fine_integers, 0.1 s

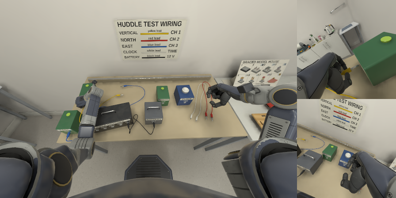R 374 -297 306, 0 34 -94, 100 0 0, 9, tips 18 30 106, 18 64 108, 6 43 74, -10 40 66, -22 39 60. L 522 466 67, 15 22 -96, 12 -97 -21, 2, tips 19 -34 106, 18 -57 108, 6 -45 63, -10 -43 56, -22 -42 51. Base. Camera 107 -1 700, 58 -1 -81, -2 -100 0
37401,-29734,30556,-20304,-20332,-3603,882,1756,2985,10619,1787,6410,10776,616,4324,7427,-984,4039,6593,-2156,3913,5965,52164,46559,6740,-29089,-1476,-2378,206,1862,-3399,10613,1843,-5667,10770,635,-4543,6269,-983,-4340,5594,-2180,-4165,5064,0,0,0

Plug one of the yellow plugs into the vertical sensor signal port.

37324,-29758,30578,-20302,-20331,-3615,902,1750,2913,10612,1788,6378,10763,614,4334,7447,-986,4036,6593,-2119,3914,5944,52011,46615,4376,-29080,-1469,-2448,0,1962,-4950,9763,2144,-4219,9821,637,-4514,6200,-992,-4352,5609,-2136,-4150,5055,7,1,3
